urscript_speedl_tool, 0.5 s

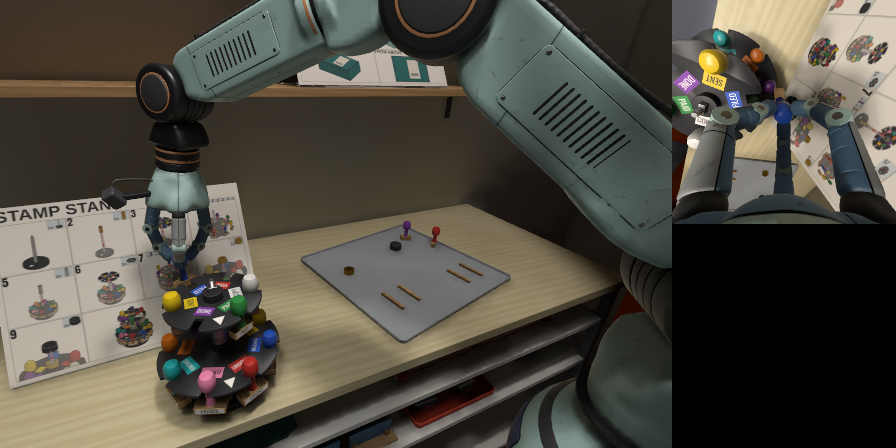R -251 282 485, -14 99 -3, -38 -2 92, 19, tips 0 -18 146, 14 9 146, -15 8 146. Base. Camera 493, 1 41 91, 100 -3 0

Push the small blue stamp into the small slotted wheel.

speedl(in_tool([0.001, -0.031, 0.025, 0.00, 0.01, -0.03]), a=5)
rq_move(248)
set_thumb([0.000, 0.000, 0.000])
set_index([0.000, 0.000, 0.000])
set_middle([0.000, 0.000, 0.000])
set_base([0.000, 0.000, 0.000])
